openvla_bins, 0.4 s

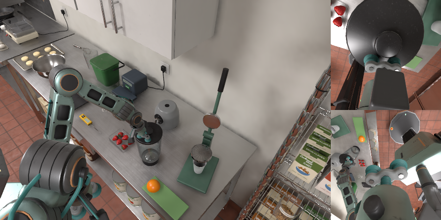R -165 189 483, -4 58 82, -49 70 -52, 40. L -104 142 1181, 23 60 77, 84 28 -46, 0. Camera 1181, 0 -70 -71

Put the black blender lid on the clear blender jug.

128 128 128 128 128 128 255 127 140 137 130 130 128 0
